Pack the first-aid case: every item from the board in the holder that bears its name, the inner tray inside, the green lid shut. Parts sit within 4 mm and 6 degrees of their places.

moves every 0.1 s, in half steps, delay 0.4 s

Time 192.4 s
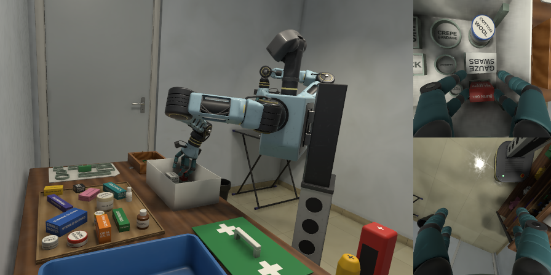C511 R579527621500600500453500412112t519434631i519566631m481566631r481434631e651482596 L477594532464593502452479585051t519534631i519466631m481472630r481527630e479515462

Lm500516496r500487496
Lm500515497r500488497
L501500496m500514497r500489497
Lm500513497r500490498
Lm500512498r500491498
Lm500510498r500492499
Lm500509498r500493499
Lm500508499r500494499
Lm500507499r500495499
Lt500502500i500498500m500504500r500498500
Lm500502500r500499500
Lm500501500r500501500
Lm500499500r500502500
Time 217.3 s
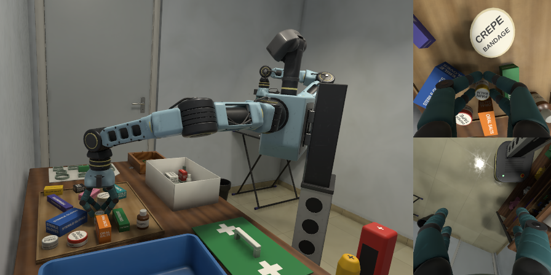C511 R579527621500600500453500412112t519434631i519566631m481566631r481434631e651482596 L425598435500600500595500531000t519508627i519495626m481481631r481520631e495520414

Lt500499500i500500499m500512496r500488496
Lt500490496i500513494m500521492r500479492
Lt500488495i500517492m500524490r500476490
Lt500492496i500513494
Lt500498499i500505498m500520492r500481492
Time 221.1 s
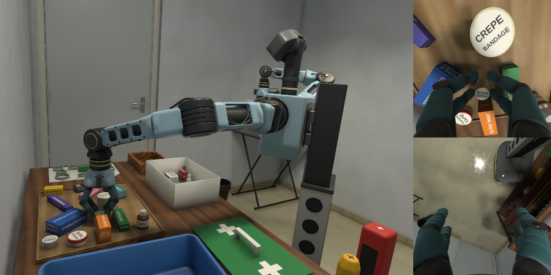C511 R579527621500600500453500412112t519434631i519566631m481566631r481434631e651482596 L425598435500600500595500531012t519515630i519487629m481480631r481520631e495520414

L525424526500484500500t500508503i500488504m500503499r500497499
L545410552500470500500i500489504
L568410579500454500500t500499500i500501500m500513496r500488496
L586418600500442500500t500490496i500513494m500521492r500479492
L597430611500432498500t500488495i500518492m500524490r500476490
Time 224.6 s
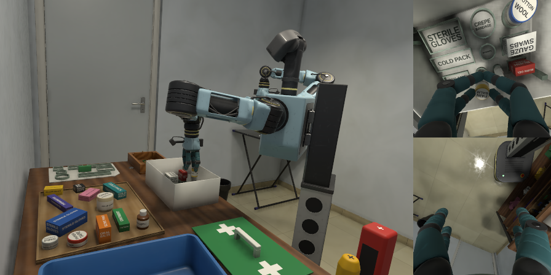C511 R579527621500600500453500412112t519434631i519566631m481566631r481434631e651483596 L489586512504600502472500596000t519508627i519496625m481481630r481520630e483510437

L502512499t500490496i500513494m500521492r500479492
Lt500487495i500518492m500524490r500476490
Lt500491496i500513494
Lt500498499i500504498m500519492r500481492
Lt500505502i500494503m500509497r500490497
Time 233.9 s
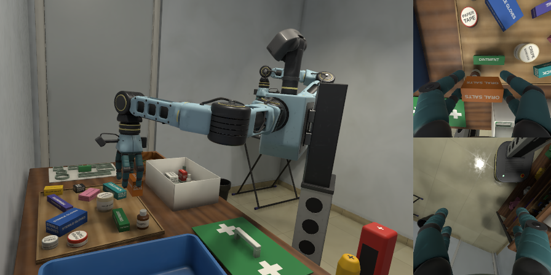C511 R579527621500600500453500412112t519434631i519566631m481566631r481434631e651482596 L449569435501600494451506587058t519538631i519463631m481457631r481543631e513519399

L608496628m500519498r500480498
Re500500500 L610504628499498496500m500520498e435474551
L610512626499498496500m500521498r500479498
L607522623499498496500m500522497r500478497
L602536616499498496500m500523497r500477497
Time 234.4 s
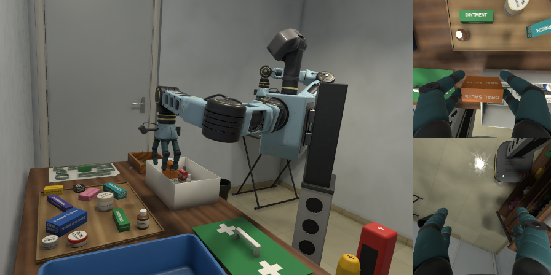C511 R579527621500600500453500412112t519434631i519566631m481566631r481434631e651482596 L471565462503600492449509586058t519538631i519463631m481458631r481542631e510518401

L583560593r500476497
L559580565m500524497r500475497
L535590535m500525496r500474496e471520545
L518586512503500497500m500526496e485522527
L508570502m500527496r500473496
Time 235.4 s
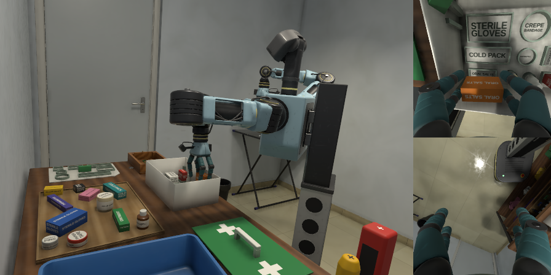C511 R579527621500600500453500412112t519434631i519566631m481566631r481434631e651482596 L499587495506599490448512585058t519538631i519463631m481458631r481542631e486515427

Lr500468494
Lm500532494r500467493
L502502499m500533493
L503506497m500534493r500466493
L505510495r500465492
L505512495m500535492
L505512495m500536492r500464492
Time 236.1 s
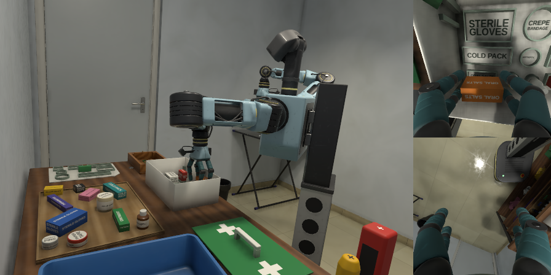C511 R579527621500600500453500412112t519434631i519566631m481566631r481434631e651483596 L499590495506599490448512585058t519538631i519463631m481458631r481542631e486517427

L503512495r500463491
L503510497m500537491
L502510499m500538491r500462491
L502510499m500539490r500461490
L500510498
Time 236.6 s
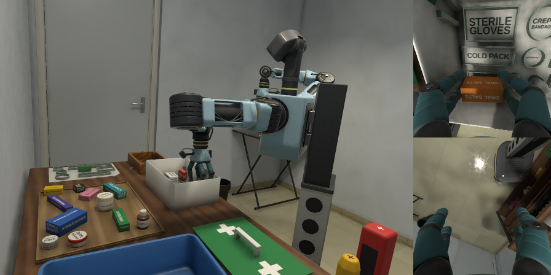C511 R579527621500600500453500412112t519434631i519566631m481566631r481434631e651483596 L500592495506599490448512585058t519538631i519463631m481458631r481542631e486517427

L500508498m500540489r500460489
L500510498m500541489
L502512499r500459489
L502514499m500542489
L502512499r500458489
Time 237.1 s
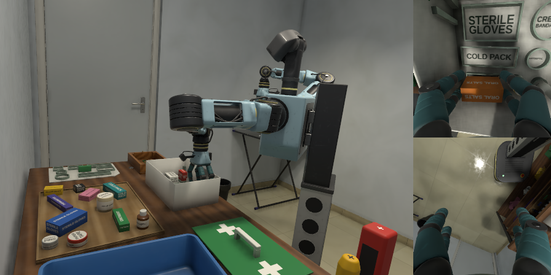C511 R579527621500600500453500412112t519434631i519566631m481566631r481434631e651483596 L500594495506599490448512585058t519538631i519463631m481458631r481542631e486518427

L500508498m500543489
Lm500543488r500457488
Lm500544488
L500500500r500456488
hold
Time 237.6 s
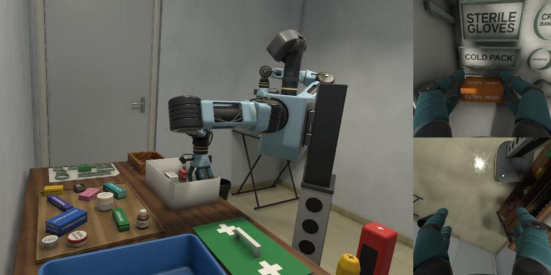C511 R579527621500600500453500412112t519434631i519566631m481566631r481434631e651483596 L500597495506599490448512585058t519538631i519463631m481458631r481542631e486520428

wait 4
Lt500510500i500490500m500536493r500464493
Lt500511500i500488500m500534495r500466495
Lm500533495r500468495
Lm500532496r500469496
Lm500531496r500470496
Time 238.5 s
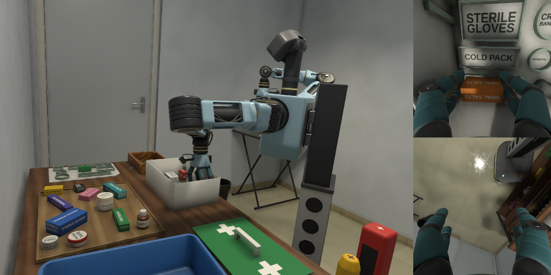C511 R579527621500600500453500412112t519434631i519566631m481566631r481434631e650483596 L500597495506599490448511585058t519538631i519463631m481458631r481542631e486520428

Lm500530496r500472497
Lm500529496r500473497
Lm500528497r500475497
Lm500527497r500476498
Lm500526497r500477498
Lm500525497r500479498
Lm500524498r500480499
Lm500522498r500481499
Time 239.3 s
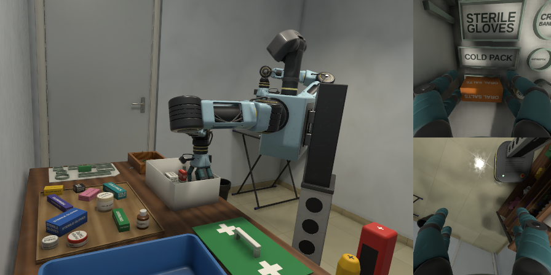C511 R579527621500600500453500412112t519434631i519566631m481566631r481434631e650483596 L500597495506599491448511585081t519548631i519451631m481457632r481542632e486520428

Lm500521498r500483499
L500500498500500500500m500520498r500484499
Lm500519499r500485499
Lm500518499r500486499
Lm500517499r500488500
Lm500515499r500489500
Lm500514499r500490500
Lm500513499r500491500
Lm500512500r500492500
Lm500510500r500493500
Lt500502500i500498500m500507500r500496500
Lm500506500r500498500
Lm500504500r500499500
Lm500503500r500500499
Lm500501500r500501500
Lm500499500r500502500
Lm500499500r500503500
Lm500498500r500504500
Lm500497500r500504500
L502498499m500496500r500504500
Lm500496500
hold
Lm500498499
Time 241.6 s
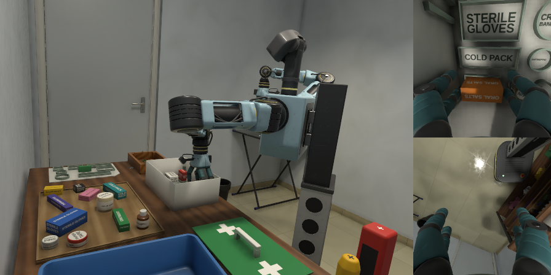C511 R579527621500600500453500412112t519434631i519566631m481566631r481434631e651483596 L500597495506599490448511585084t519550631i519450631m481455632r481547631e486520428

Lm500498499
hold
hold
L500500498
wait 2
L500484498
L499468498
L495448503
L488436509t500494500i500506500m500507500r500495499
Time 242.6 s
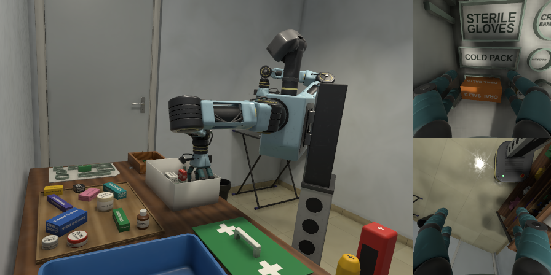C511 R579527621500600500453500412112t519434631i519566631m481566631r481434631e651483596 L500597495506599490448511585084t519550631i519450631m481449631r481551632e486520428

L473418508500506498500t500488500i500512500m500513500r500489499
L456408502502516499500t500488500m500513500r500489500
L424416493504530499500t500488500i500511500m500512500r500488500
L391436485504542499500t500490500i500512500m500511500r500488500
L367460479507554497500t500497500i500505500m500505500r500495500
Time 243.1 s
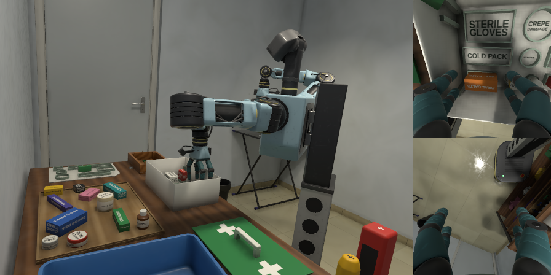C511 R579527621500600500453500412112t519434631i519566631m481566631r481434631e651483596 L498588495506599491449511585079t519548631i519452631m481452631r481549631e487517426

L356476477507562497500t500492499i500513498m500513498r500487498e503492497
L352490476508566500500t500498500i500503500m500503500r500497500
L350500475508568502500t500491499i500512498m500512498r500488498
L352510476507570504500t500501501i500499501m500498501r500501501
L352520474507572504500
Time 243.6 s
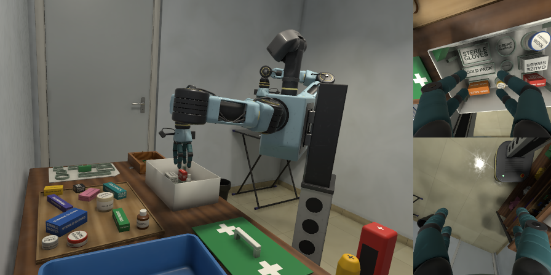C511 R579527621500600500453500412112t519434631i519566631m481566631r481434631e651483596 L478573494506600493474508596050t519533631i519467631m481467631r481534631e489513423

L356530477507570506500t500503500
L362540476507566506500i500497500
L377550480505558505500r500501500
L395558482505548505500
L421564486504538507500
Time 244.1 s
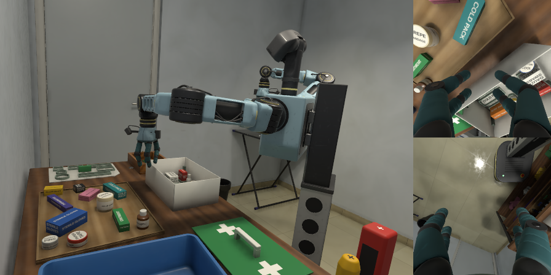C511 R579527621500600500453500412112t519434631i519566631m481566631r481434631e651483596 L445574489504600497525502597041t519530631i519472631m481472631r481528631e487513427

L445564489503530507500
L467556492501522506500
L482546496501516504500
L495530497
L500514498
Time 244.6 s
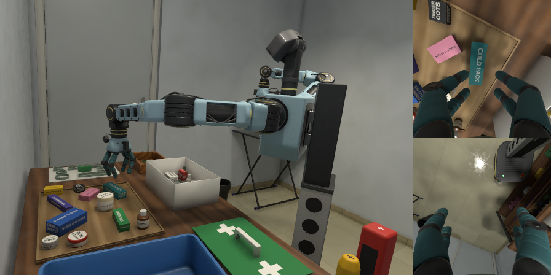C511 R579527621500600500453500412112t519434631i519566631m481566631r481434631e651483596 L422586485502600500559499580044t519530631i519470631m481470631r481530631e481519439

hold
hold
L502516500500500502500
L501532502
L503538503
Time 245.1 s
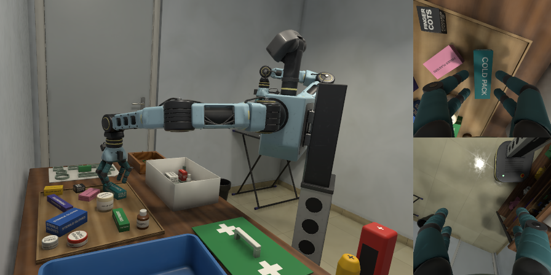C511 R579527621500600500453500412112t519434631i519566631m481566631r481434631e651483596 L418594485501600500567499575044t519530631i519470631m481470631r481530631e481523443

L504534501t500495500i500505500m500505500r500495500
L502520499
Li500505500m500505500r500495500
Lt500496500i500505500m500505500r500495500
Lt500501500i500505500m500505500r500495500
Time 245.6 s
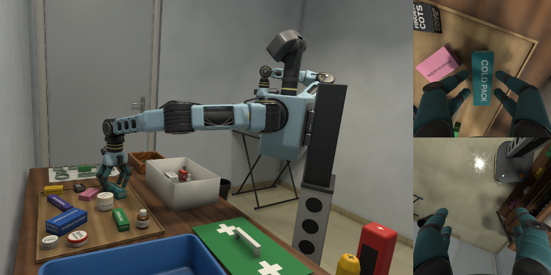C511 R579527621500600500453500412112t519434631i519566631m481566631r481434631e651483596 L418599485500600500567500575043t519530631i519470631m481470631r481530631e480525444

Lt500501500i500502500m500501500r500499500
Lt500494498i500509497m500509497r500491497
Lt500487497i500518494m500519494r500481494
L502496500t500483495i500525490m500525490r500474490
L502474500e500480498
L504448499m500525490e500472490
L516416500500504498500e503460476
L535394500501508496500
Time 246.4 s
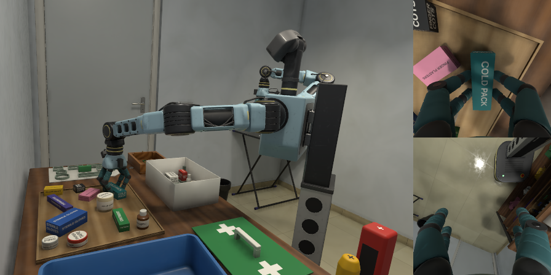C511 R579527621500600500453500412112t519434631i519566631m481566631r481434631e651483596 L418601485500600500567500575031t519524630i519477631m481477631r481524631e480526444

L567388503503512495500
L597394506504514493500
L625412509506516491500
L642432508506516491500
L652454509507518489500
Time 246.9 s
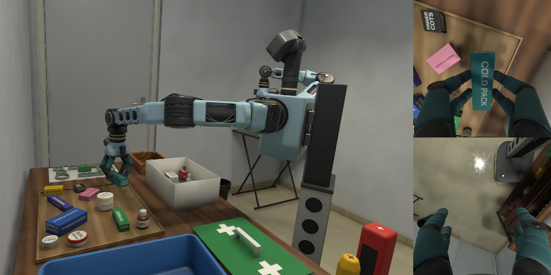C511 R579527621500600500453500412112t519434631i519566631m481566631r481434631e651483596 L422586486501600501569499573030t519523630i519477631m481477631r481523631e481519440

L658470510505518489500
L660486510505518487500
L660500510505518489500
L658518510507516489500
L648536508507514489500e528510469
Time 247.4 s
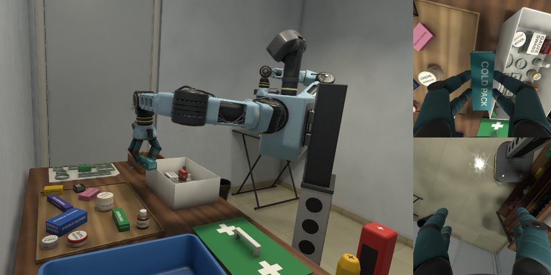C511 R579527621500600500453500412112t519434631i519566631m481566631r481434631e651483596 L450570488505600505577493564030t519523630i519477631m481477631r481523631e489514423

L614564506506510491500e516514483
L575586503504508493500e506516493
L539592501
L516584500
L506568499
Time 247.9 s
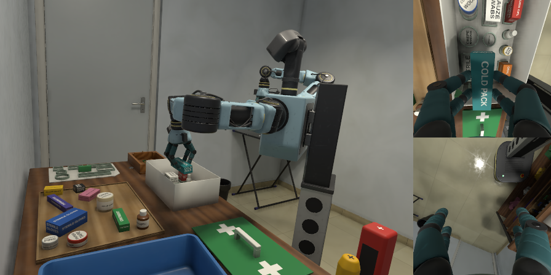C511 R579527621500600500453500412112t519434631i519566631m481566631r481434631e650483596 L483573490511599508583486554030t519523630i519477631m481477631r481523631e496516413

L502550499
L502528499
hold
hold
hold
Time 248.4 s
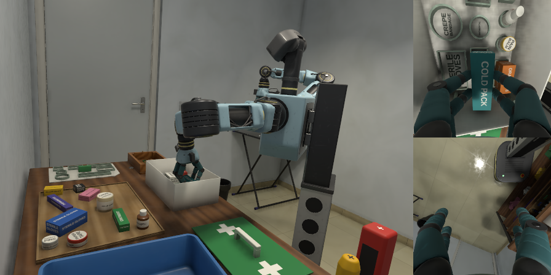C511 R579527621500600500453500412112t519434631i519566631m481566631r481434631e651482596 L489591491514599508584483552030t519523630i519477631m481477631r481523631e496520413

hold
L502504499
L502508499
L502510499
L500512498
L502512499
L502512499
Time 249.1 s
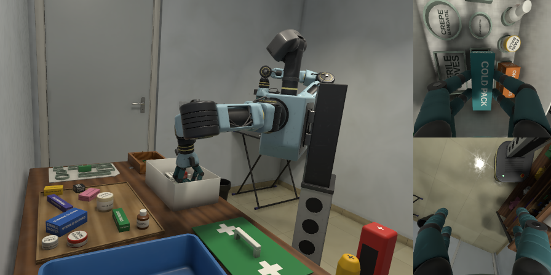C511 R579527621500600500453500412112t519434631i519566631m481566631r481434631e651482596 L489594491514599509584483552030t519523630i519477631m481477631r481523631e496521413

L502510499
L500508498
L500508500
L500508500
L502510499
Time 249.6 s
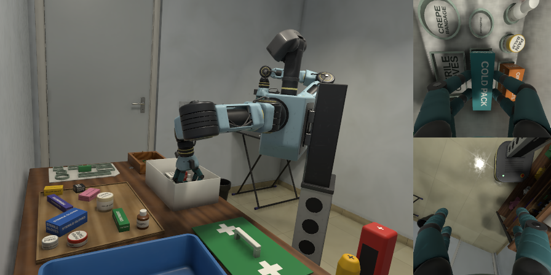C511 R579527621500600500453500412112t519434631i519566631m481566631r481434631e651482596 L490597491514599509584483552030t519523630i519477631m481477631r481523631e496521414

L502512499
L502512499
L500512500
L500508500
L502506499
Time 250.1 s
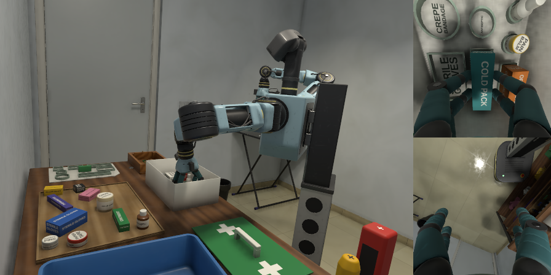C511 R579527621500600500453500412112t519434631i519566631m481566631r481434631e651482596 L489599491514599509584483552030t519523630i519477631m481477631r481523631e495522414

hold
hold
L500498498
hold
hold
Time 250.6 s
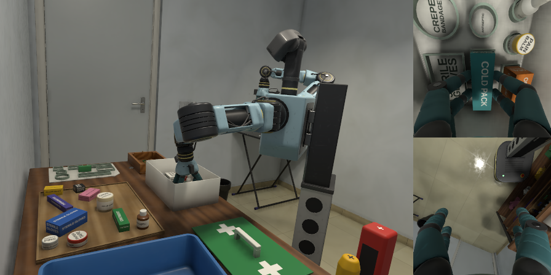C511 R579527621500600500453500412112t519434631i519566631m481566631r481434631e651482596 L489601491514599509584483552030t519523630i519477631m481477631r481523631e495523415

hold
L502500499t500487496i500520493m500520493r500479492
Lt500495499i500509498m500509498r500491498
Lt500501500i500499500m500499500r500501500
Lt500503500i500497500m500497500r500503500
Lt500503500i500497500m500497500r500503500
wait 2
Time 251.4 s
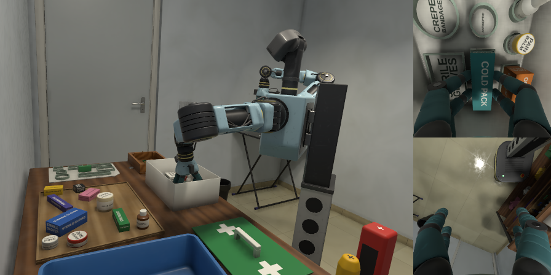C511 R579527621500600500453500412112t519434631i519566631m481566631r481434631e651482596 L489601491514599509584483552030t519524630i519477631m481477631r481524631e495523414

L500486498
L499466496
L497438495
L496412493i500499500m500499500r500501500
L497392495
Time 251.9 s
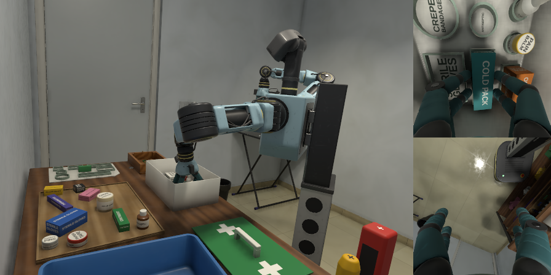C511 R579527621500600500453500412112t519434631i519566631m481566631r481434631e651482596 L489601491514599509584483552037t519527631i519474631m481474631r481527631e495523414

L497380495t500503500i500496500m500496500r500504500
L476392480498496500500t500515500i500484500m500484500r500515499
L447416455498490501500t500527500i500472500m500473500r500527499
L416448429497484503500t500525501i500470500m500470500r500529500
L395474412496480507500t500519500
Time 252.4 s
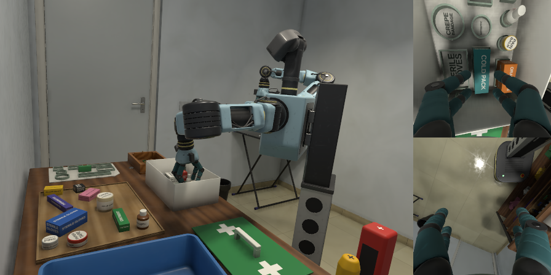C511 R579527621500600500453500412112t519434631i519566631m481566631r481434631e651482596 L489587490514599509584484552038t519527631i519473631m481473631r481528631e498520411

L385490403496476509500t500510500
L381500401495474511500
L381506401495470511500
L379508400495468513500
L379512400497468514500
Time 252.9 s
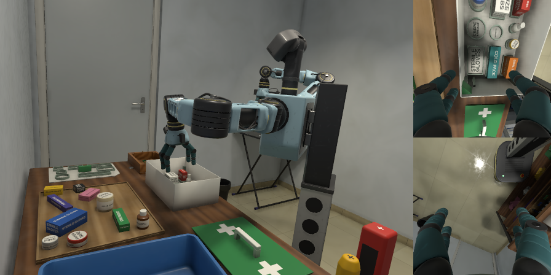C511 R579527621500600500453500412112t519434631i519566631m481566631r481434631e651482596 L476571480511599509580486558095t519555632i519444631m481444632r481556632e503518406

L381516401496468516500
L381520401496468516500
L381524403498468516500
Re500500500 L383528403498470516500e469496526
L387534404499472514500
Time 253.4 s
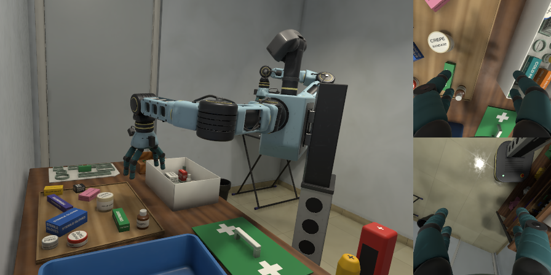C511 R579527621500600500453500412112t519434631i519566631m481566631r481434631e651482596 L450572459502600509566492574104t519560631i519440631m481440631r481560631e506518404

L394536410499476514500
L404540418499478512500
L421544432499482512500
L438546447498486510500
L461546466
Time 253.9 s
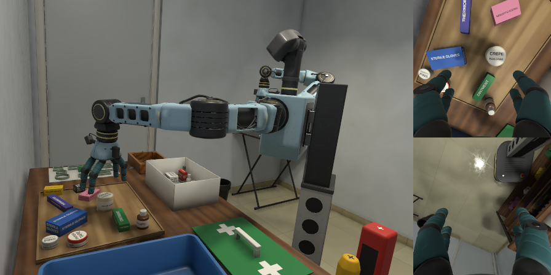C511 R579527621500600500453500412112t519434631i519566631m481566631r481434631e651482596 L424578438492599508548497587104t519560631i519440631m481440631r481560631e500518409

L482542481
L496530493
hold
hold
hold
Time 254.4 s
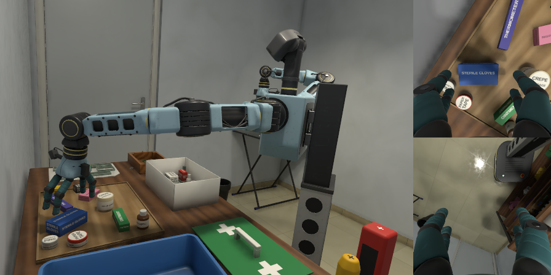C511 R579527620500600500453500412112t519434631i519566631m481566631r481434631e651482596 L407587425485599507538499593104t519560631i519440631m481440631r481560631e491521420

hold
hold
hold
L502498500
hold
hold
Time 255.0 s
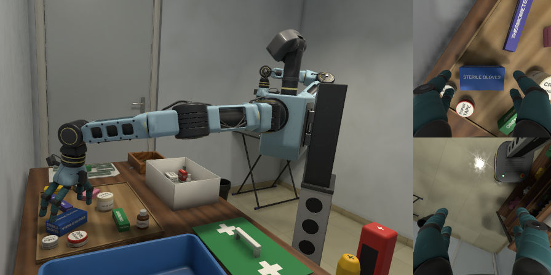C511 R579527620500600500453500412112t519434631i519566631m481566631r481434631e651482596 L406591424484599506537500593104t519560631i519440631m481440631r481560631e490523421

L502510500
L502524500502498500500
L502534500
L502534500
L502528500
L502520500t500496500i500505500m500505500r500496500
hold
L502504500t500496500i500505500r500496500
Lt500496500i500505500m500504500r500496500
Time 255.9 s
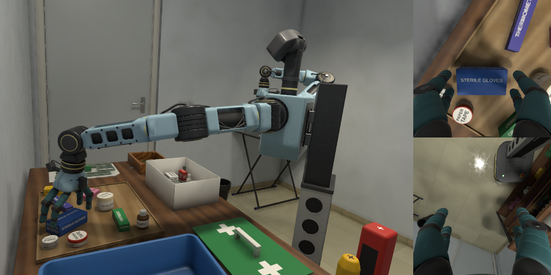C511 R579527621500600500453500412112t519434631i519566631m481566631r481434631e651482596 L406596424484599507536499593104t519560631i519440631m481440631r481560631e490525422

Lt500496500i500505500m500505500r500496500
Lt500501500i500501500m500501500r500501500
Lt500494501i500511502m500510502r500490502
Lt500487502i500521502m500521502r500479502
L502494500t500481502i500529501m500528501r500471501
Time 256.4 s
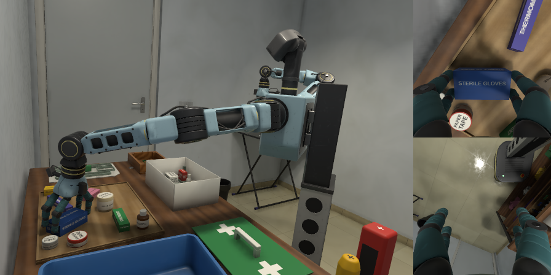C511 R579527621500600500453500412112t519434631i519566631m481566631r481434631e651482596 L406599424484598507536499593093t519555631i519446631m481445631r481556631e489526423

L502474500t500482501
L505450503i500527500
L523424518500492500500m500526500
L545410535500484500500
L570408559499474498500
L591412577499466496500
L602424590499460496500
L609436595499456496500
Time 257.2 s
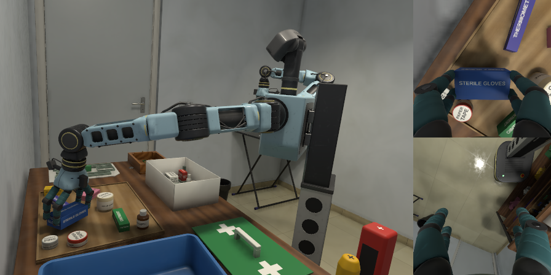C511 R578527620500600500453500412112t519434631i519566631m481566631r481434631e651482596 L407592425484598506535500594088t519553632i519448632m481448632r481553632e491523419

L613448598499454496500
L617456599499452496500
L618464601499452498500
L620472602499452498500
L620478604500452498500
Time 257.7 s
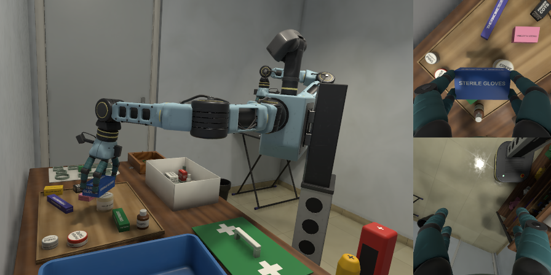C511 R579527621500600500453500412112t519434631i519566631m481566631r481434631e651482596 L425575441483599501511501599088t519553632i519448632m481448632r481553632e503518406

Re500500500 L622484604500454498500e472486524
L622492604499458498500e461480534
L620502602499462498500
L607524588498468500500
L588548572498476500500
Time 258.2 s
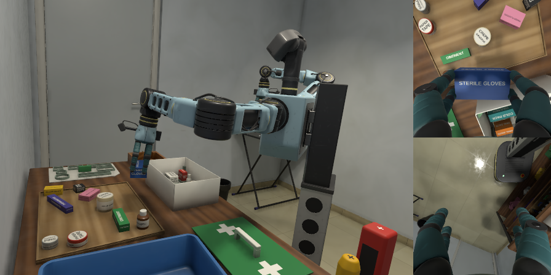C511 R579527621500600500453500412112t519434631i519566631m481566631r481434631e650482596 L450567463484599494475502597088t519553632i519448632m481448632r481553632e505518405

L557578546500486498500
L529596523
L513598505
L505586497
L504568493
